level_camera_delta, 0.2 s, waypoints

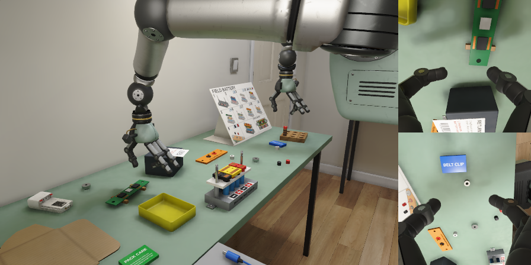R 382 250 1243, 1 100 1, 68 0 -73, 66, tips 0 -43 141, 23 103 129, 0 41 143, -23 103 129. L -175 345 829, 1 100 -1, -90 1 43, 52, tips 0 40 139, 23 -103 129, 0 -30 131, -23 -102 129. Base. Camera 428, 0 27 96, 100 1 0

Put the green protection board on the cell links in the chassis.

R500500500501501499499t500501500i500499500m500500500r500499500 L472542486500498501489t500495495i500501501m500504499r500500500 B500499500
